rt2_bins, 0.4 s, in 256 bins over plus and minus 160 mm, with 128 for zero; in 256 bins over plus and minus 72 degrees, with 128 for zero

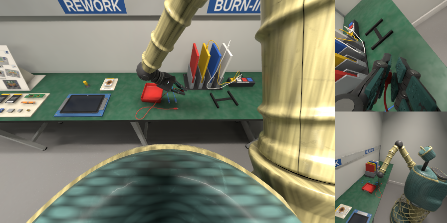R 595 -82 157, 11 -77 -63, -62 44 -65, 11. Base. Camera 123 -1 608, 58 0 -81, 0 -100 0

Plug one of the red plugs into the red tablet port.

0 180 110 169 148 87 86 255 128 128 128
